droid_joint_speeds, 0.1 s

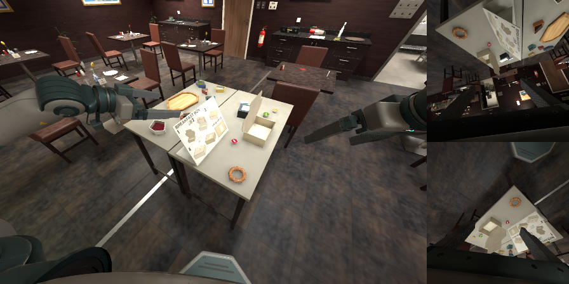R joints 87 66 -52 143 -88 98 67, 462 -286 1291, 47 13 -87, -16 99 6, 128. L joints 58 75 -41 139 -112 50 26, 561 242 1304, 72 -53 -45, 63 77 10, 128. Torso joints 852. Base. Camera 134 12 1579, 69 9 -72, 13 -99 0

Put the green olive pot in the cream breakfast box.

[0.00, 0.00, 0.00, 0.00, 0.00, 0.00, 0.00, 0.00, 0.00, 0.00, 0.00, 0.00, 0.00, 0.00, 0.00, 0.00, 0.000, 0.053, -0.201, 0.19]
